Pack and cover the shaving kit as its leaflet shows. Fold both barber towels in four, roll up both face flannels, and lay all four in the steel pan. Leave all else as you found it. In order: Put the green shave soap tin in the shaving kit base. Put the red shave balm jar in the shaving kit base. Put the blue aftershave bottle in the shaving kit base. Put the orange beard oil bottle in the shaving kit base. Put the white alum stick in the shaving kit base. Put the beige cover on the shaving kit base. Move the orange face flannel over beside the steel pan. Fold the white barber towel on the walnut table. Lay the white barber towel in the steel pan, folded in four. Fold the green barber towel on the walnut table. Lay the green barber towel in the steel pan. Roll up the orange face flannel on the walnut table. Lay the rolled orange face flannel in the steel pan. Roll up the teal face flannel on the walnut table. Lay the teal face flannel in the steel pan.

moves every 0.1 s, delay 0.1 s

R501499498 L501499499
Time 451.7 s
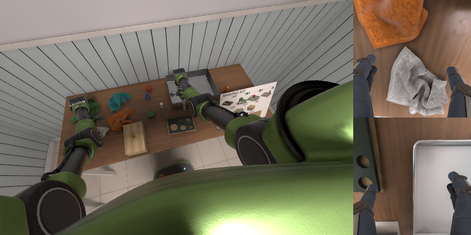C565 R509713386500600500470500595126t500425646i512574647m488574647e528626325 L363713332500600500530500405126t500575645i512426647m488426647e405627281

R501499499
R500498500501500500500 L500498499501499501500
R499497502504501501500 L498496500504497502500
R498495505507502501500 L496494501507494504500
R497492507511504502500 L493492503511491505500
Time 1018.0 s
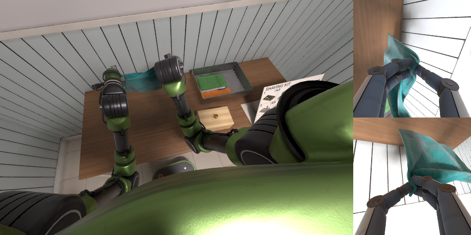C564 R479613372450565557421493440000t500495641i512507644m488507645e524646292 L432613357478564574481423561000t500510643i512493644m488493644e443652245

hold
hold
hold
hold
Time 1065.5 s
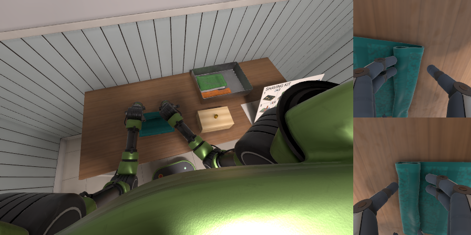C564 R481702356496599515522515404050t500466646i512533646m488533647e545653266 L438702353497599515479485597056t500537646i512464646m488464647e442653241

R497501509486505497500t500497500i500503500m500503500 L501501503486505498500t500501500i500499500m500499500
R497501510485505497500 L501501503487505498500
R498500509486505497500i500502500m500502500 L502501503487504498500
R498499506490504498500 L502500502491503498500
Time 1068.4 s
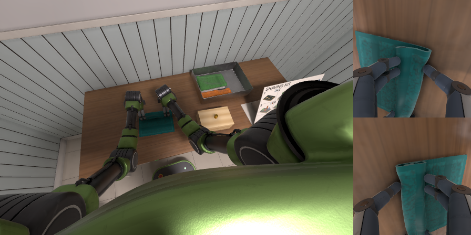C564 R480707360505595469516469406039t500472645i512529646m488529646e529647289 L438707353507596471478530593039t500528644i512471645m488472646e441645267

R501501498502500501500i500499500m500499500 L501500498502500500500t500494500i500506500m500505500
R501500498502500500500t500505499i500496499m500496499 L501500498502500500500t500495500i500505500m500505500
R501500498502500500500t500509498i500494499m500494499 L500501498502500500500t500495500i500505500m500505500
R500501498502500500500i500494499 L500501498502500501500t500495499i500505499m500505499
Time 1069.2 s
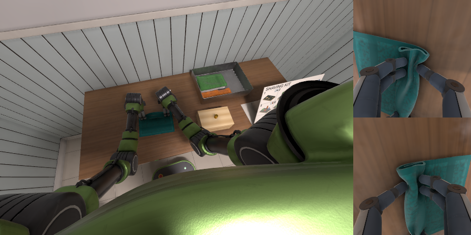C564 R480708360505596473516473405019t500484643i512520645m488520645e530648287 L438708353506597475477525594017t500516643i512483645m488482645e441647264

Rt500503500i500497500m500497500 Lm500503500
Rt500503500i500497500m500497500 L500500499t500500501i500501501m500501501
Rt500503500i500497500m500497500 Lt500502501i500500501
Rt500503500i500496500m500496500 Lm500500501
Rt500501500i500497500m500497500
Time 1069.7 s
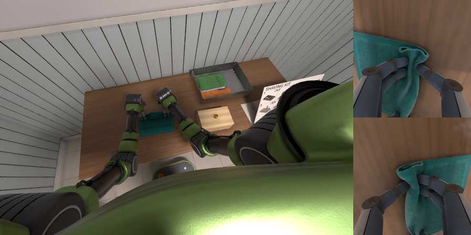C564 R480708360504597475516474405013t500487643i512517645m488517645e531649286 L438708353506597477477524594015t500516644i512484646m488483646e441647263

Rt500500501i500498500m500498500 Lt500501501
Ri500499500m500499500 Lt500501501i500499500
R501499499502500500500t500499501 L500499498502500501500t500501501m500499500
R501497499506500501500t500498501i500500501m500501500 L500498498506500502500t500501501i500499501
R501496498510500501500t500497501 L501496497509500502500m500499501
R501494497513500502500t500497501m500501501 L501495497511500503500
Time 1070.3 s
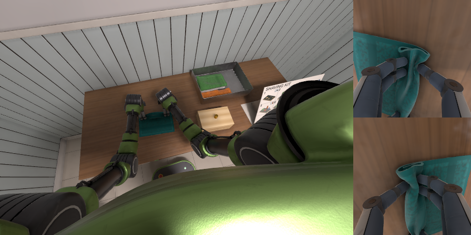C564 R480708359503597477516477404015t500485645i512517646m488517646e531649285 L438708353505598480477521595019t500518645i512483646m488483646e442648261

R501495496515500502500m500500501 L501494496513500503500
R501495495516500503500 L501494495514500503500
R501495493516500503500m500499500 L502495493516500504500t500499500m500501500
R501496492517500503500 L502495492516500504500
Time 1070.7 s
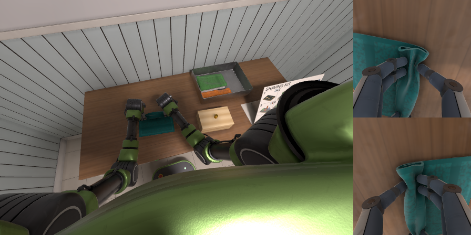C564 R480706359501600495517495401018t500482646i512517647m488517647e537652276 L438706352501600495477505597019t500519646i512483647m488482647e442651251

R501496491517500503500t500501500i500499500m500499500 L503495491517500504500i500501500
R502496491517500503500 L502495491517500504500
R502496491518500503500 L502496490518500504500
R502497490519500503500 L503497489518500505500
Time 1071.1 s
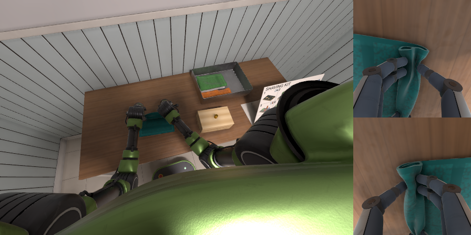C564 R481705357498599514516514402016t500483646i512516647m488517647e543653268 L439705350497599514477486596018t500518646i512483647m488483647e442653239

R502498488520500504500 L503497487519500505500
R502499487520500504500 L504497487520500505500
R502499486520500504500 L503498486521500505500
R502499486521500504500 L504498486521500505500
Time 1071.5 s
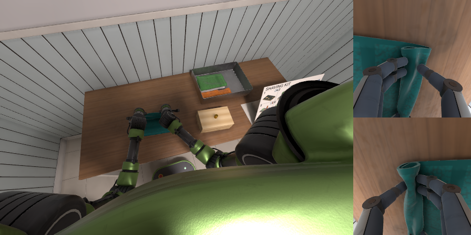C564 R481705354494594534515535407016t500483646i512516647m488516647e550653260 L439704347491594534478465591018t500518646i512484647m488483647e442653226

R502499487521500503500 L504498486521500505500
R503499487521499503500 L504499486520501505500
R502500487518499503500 L504500486518501504500
R502501488514499503500 L504502487514501503500
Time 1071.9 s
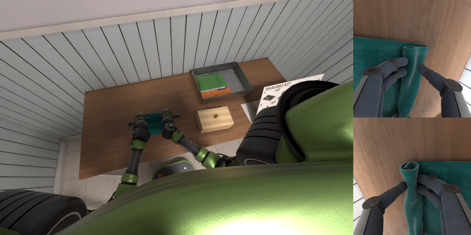C564 R482704351492585552514553416016t500483646i512516647m488516647e556653257 L440703344487585551479447582018t500518646i512484647m488483647e441652217

R501502489510500502500 L505503488510501502500
R501502490508500502500 L504504489508501502500
R502503490507500501500 L503504489507500502500
R502504490507500501500 L503504489507500502500
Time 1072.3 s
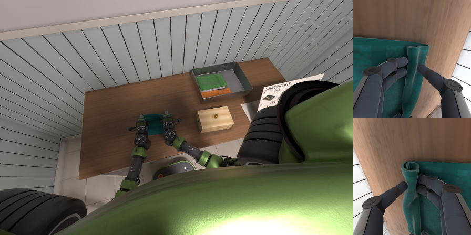C564 R482705348490578562513562423016t500483646i512516647m488516647e560652255 L441704341485578561482438576018t500518646i512484647m488483647e439651211

R502503492506500501500 L503503490
L502502494504500501500
hold
L500500498501500500500
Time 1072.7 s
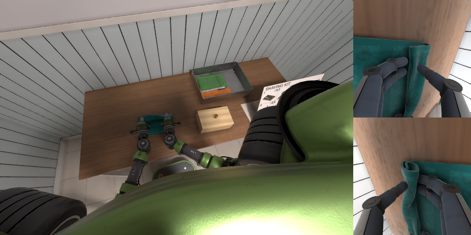C564 R482706346489574566512567427016t500483646i512516647m488516647e562652255 L442705338484574565483433572018t500518646i512484647m488483647e438651208

L500500499
R500499499
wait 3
L502499499
hold
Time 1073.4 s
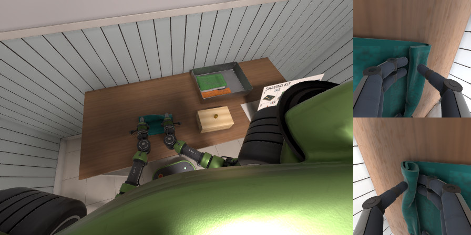C564 R482706346489574566512567427016t500483646i512516647m488516647e562652255 L442705338484574565483433572018t500518646i512484647m488483647e438651208

hold
hold
L500500499
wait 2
L500499501501500500500t500503500i500497500m500497500
L500498503t500504500i500496500m500496500
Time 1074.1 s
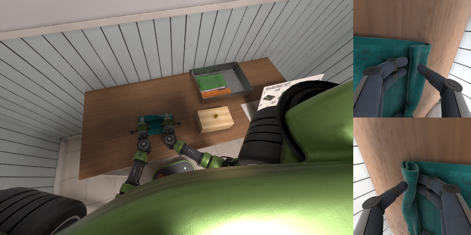C564 R482706346489574566512567427016t500483646i512516647m488516647e562652255 L442705338484574565483433572018t500518646i512483647m488483647e438651208

L499497505502500500500t500506500i500494500m500494500
L499497505502500501500t500503500i500496500m500497500
L499497505503500501500t500506500i500494500m500494500
L499496505t500503500i500496500m500497500
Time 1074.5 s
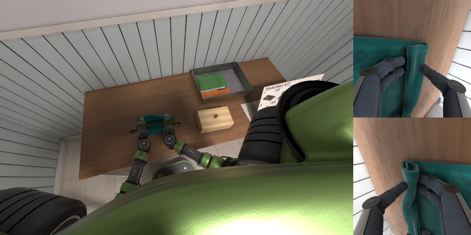C564 R482706346489574566512567427016t500483646i512516647m488516647e562652255 L442705340484573567483431571029t500524646i512478647m488478647e438651209

L498497507499500500500t500506500i500494500m500494500
L497498509496500499500t500503500i500497500m500497500
L497498510493500498500t500504500i500496500m500495500
L497499511492500498500t500503500i500497500
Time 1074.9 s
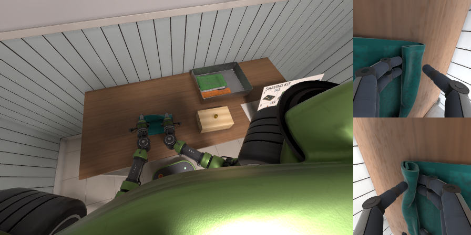C564 R482706346489574566512567427016t500483646i512516647m488516647e562652255 L441704342484574565483433572038t500528646i512473647m488473647e439651211

L497498511492500498500t500504500i500496500m500496500
L497498511492500498500
L497499511492500498500t500504500i500496500m500496500
L497499511492500498500
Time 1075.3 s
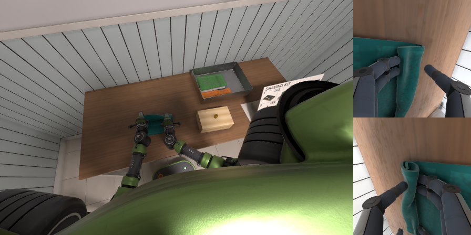C564 R482706346489574566512567427016t500483646i512516647m488516647e562652255 L440704346486580558481441578047t500533646i512469647m488469647e440652216

L497499511492500498500t500504500i500496500m500496500
L497499511491500498500
L497499511491500498500t500504500i500496500m500496500
L498499510492501498500
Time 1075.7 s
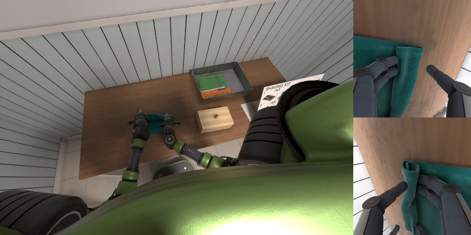C564 R482706346489574566512567427016t500483646i512516647m488516647e562652255 L439704349487585551480447583054t500536646i512466647m488465647e441653220

L499499507494501498500
hold
hold
hold
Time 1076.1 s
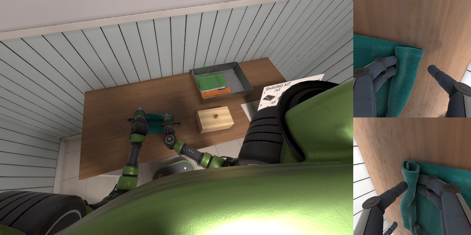C564 R482706346489574566512567427016t500483646i512516647m488516647e562652254 L438704351489588546479453586058t500538646i512463647m488463647e442653225

hold
hold
L500498501495500499500i500499500
L500497502490500498500t500502500i500498500m500499500
L501495503486500497500
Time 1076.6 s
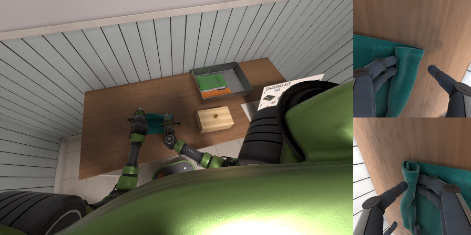C564 R482706346489574566512567427016t500483646i512516647m488516647e562652255 L438704351490590543479455587058t500538646i512463647m488463647e442653227

L502495503484500496500i500498500m500498500
L502495502483500496500
L502496503483500496500
L501498503481500495500
